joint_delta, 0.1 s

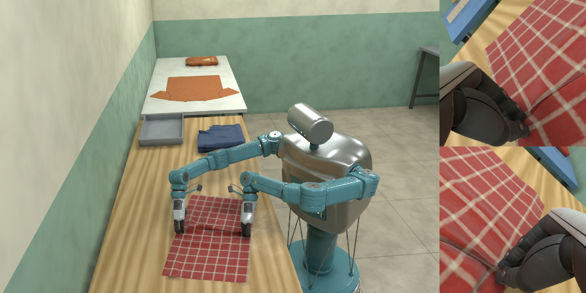R joints 100 26 -62 51 84 -68 -26, 750 -197 17, 0 0 -100, 71 70 0, 0, tips 15 36 125, 20 49 125, 4 48 126. L joints 120 -2 -100 87 74 -106 131, 561 -10 16, 0 0 -100, -71 -71 0, 0, tips 14 -37 125, 20 -51 126, 3 -52 125. Torso joints 107. Base. Camera 1362 815 1018, -56 -69 -46, -77 64 -2

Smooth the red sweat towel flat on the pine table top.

R501500500500500500500501t502519493i500487495m501493497 L499500499500500500500500t503480493i500512495m501506497 B500500500
